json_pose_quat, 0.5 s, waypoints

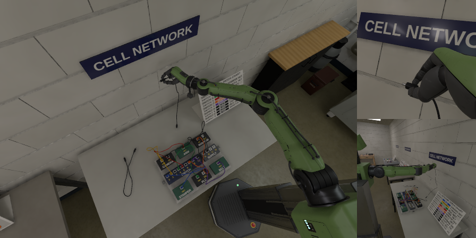R 495 -814 1382, 68 -36 -64, 27 -69 67, 1, tips 17 35 124, 16 57 126, 7 44 64, -10 43 56. Base. Camera 586 -241 2116, -13 -40 -91, -97 26 2
{"arm": {"position": [0.495, -0.814, 1.382], "rotation": [0.296, 0.869, 0.258, 0.301], "gripper": 0.001, "thumb": [0.017, 0.035, 0.124], "index": [0.016, 0.057, 0.126], "middle": [0.007, 0.044, 0.064], "ring": [-0.010, 0.043, 0.056]}, "base": [0.000, 0.000, 0.000]}

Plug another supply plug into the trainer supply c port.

{"arm": {"position": [0.489, -0.806, 1.387], "rotation": [0.284, 0.827, 0.392, 0.286], "gripper": 0.000, "thumb": [0.017, 0.043, 0.122], "index": [0.018, 0.049, 0.123]}, "base": [0.000, 0.000, 0.001]}
